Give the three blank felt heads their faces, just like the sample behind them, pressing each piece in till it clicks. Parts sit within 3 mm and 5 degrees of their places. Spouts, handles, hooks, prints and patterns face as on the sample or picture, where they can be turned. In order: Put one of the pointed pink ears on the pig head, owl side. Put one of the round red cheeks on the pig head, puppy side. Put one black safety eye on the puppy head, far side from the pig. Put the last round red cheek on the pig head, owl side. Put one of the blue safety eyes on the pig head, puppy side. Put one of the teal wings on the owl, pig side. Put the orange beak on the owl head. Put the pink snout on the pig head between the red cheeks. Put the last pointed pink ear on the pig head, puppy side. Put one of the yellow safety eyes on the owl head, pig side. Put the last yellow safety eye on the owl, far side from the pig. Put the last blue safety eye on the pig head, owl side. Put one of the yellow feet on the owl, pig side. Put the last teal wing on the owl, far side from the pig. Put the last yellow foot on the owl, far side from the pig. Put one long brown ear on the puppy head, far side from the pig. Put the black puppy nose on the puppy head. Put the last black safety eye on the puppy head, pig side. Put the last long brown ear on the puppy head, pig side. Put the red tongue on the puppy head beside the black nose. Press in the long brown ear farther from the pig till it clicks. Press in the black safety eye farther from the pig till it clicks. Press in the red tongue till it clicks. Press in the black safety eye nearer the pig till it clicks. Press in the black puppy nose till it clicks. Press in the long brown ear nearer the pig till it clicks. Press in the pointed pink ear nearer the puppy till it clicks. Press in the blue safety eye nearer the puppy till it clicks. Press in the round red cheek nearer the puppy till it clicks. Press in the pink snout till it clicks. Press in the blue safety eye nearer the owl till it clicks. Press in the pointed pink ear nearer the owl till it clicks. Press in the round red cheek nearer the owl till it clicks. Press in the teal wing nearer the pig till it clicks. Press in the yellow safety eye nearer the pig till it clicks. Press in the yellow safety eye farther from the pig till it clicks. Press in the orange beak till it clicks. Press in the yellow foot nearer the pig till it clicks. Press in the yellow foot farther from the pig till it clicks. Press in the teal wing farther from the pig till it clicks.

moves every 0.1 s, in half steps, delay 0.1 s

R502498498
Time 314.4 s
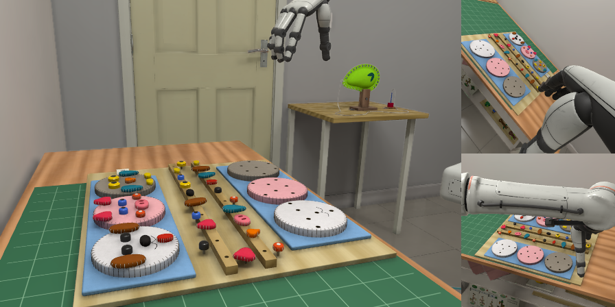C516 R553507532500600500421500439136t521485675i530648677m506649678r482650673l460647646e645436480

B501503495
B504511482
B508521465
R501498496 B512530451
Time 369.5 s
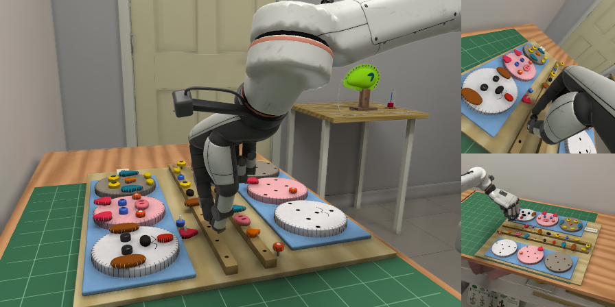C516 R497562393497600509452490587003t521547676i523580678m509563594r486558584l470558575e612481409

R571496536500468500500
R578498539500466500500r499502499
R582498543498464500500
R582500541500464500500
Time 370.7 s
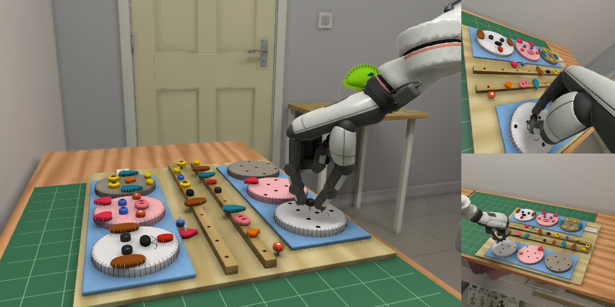C516 R536565412492600505411491544003t521547676i523580678m509564591r485560582l469559574e658459434

hold
hold
R500506502
R500514502
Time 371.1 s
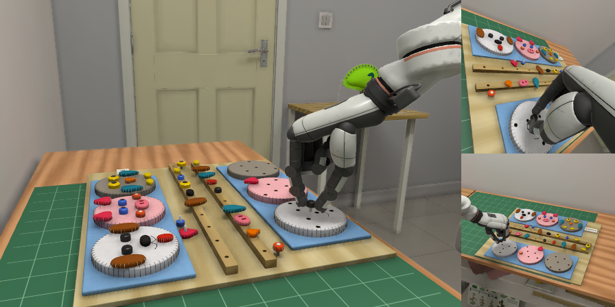C516 R536565412493600505411491545003t521547676i523580678m509564591r485560582l469559574e658459434

R500514502
R500510500
R500508500
R500506500
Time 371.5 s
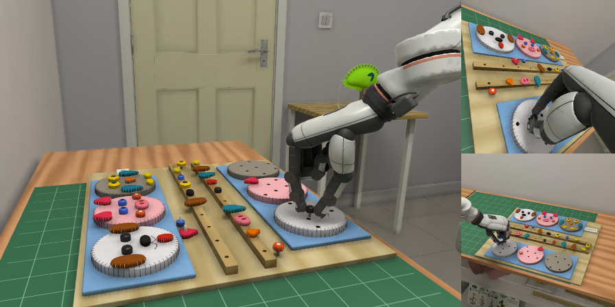C516 R536568412493600505411491545003t521547676i523580678m509564591r485560582l469559574e656459433

R500504502
hold
R502500502
hold
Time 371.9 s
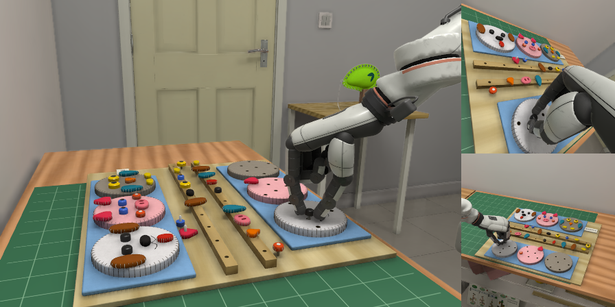C516 R536569412493600505411491545003t521547676i523580678m509564591r485560582l469559574e656459433

Rt501505499i500495499
Rt500502500i500498500
Rt500499500i500501500
Rt500498500
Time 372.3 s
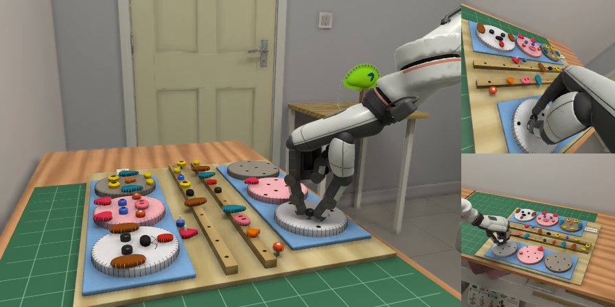C516 R536569412493600505411491545004t521547677i523581679m509564591r485560582l469559574e656459433

Rt500498500i500502499
Rt500497500i500502500
Rt500497500i499503500
Rt500497500
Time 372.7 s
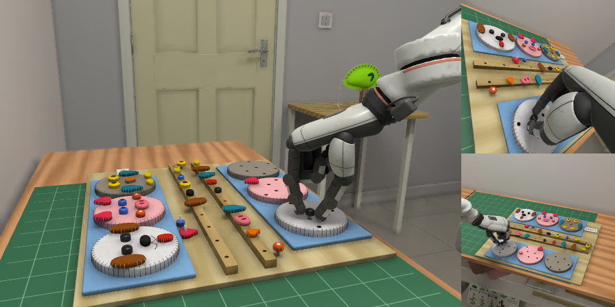C516 R536569412493600505411491545007t521545676i523583678m509564591r485560582l469559574e656459433

Rt501497500i500501500
Ri500501500
hold
Rt500498500i500501500r501500500l499500500
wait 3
R500484498t500493501i499509500m500498504r500498504l501500502
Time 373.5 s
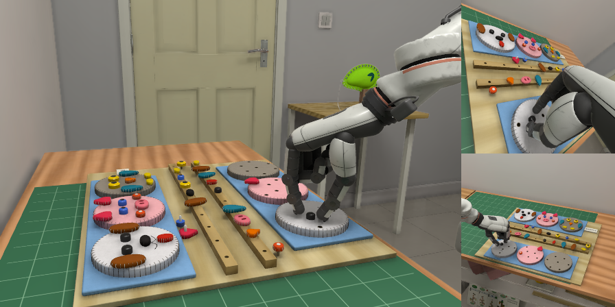C516 R536569412493600505411491545010t521542676i523584678m509564591r486560582l468559574e656459433

R495468493500502500500t500487501i499513500m500498506r499498506l502498507
R487466482500512500500t500492501m500499504r499499505l501499505
R478476469500524500500t500499500i499506500m500497506r500500503
R473488460502532500500m500498506r500500503l500500502
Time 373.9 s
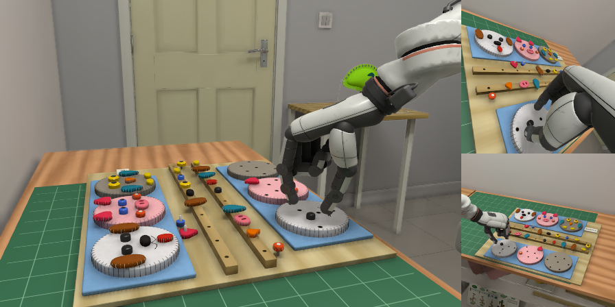C516 R534563409493600505414491550026t521532677i522596678m509562596r486558588l469557579e653459431

R472494458502534500500
R470498454500536500500r500500503l500500502
R468498455500536500500m500501502r500500503l501500502
R468502457500536498500m500501502r500500503
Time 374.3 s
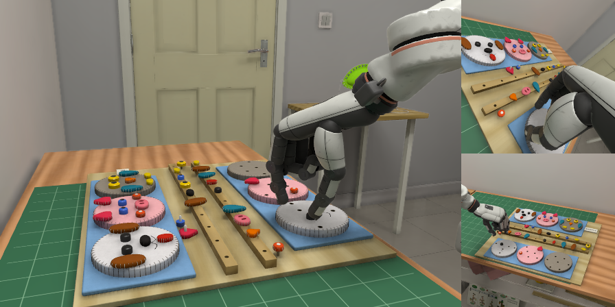C516 R527562399494600507431491572022t521535677i522598678m509559602r486558591l469557581e638464421

R473504460500534498500m500501502
R478506469500528500500m500501502r500499502l500499501
R484506476500520500500m500501502l500499501
R489510484500512500500m500502502
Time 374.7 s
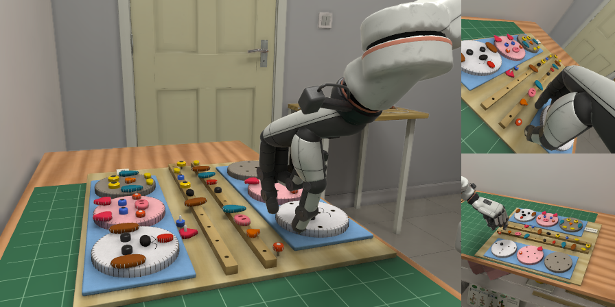C516 R521563391497600509450491586023t521535677i522598678m509560604r486557594l469556583e626471412

R492514489l501499501
hold
R500500500
hold
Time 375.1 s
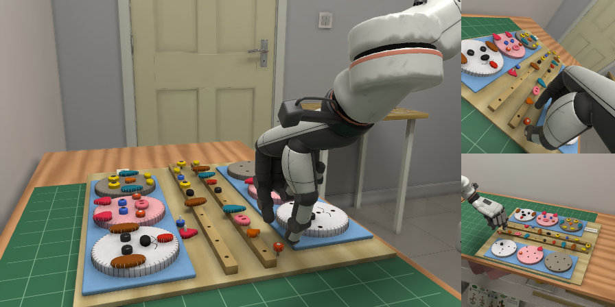C516 R520565389497600509453490588023t521535677i522598678m509562605r486557594l470555584e624472410

R500500502
hold
hold
R502508502
R502520502
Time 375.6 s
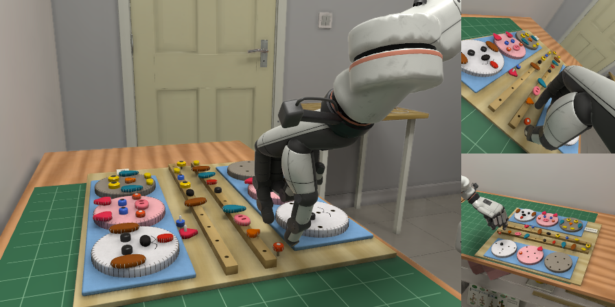C516 R520565389497600509453491588023t521535677i522598678m509562605r486557594l470555584e624472410

R502526502
R500526502
R500522502
R502518502
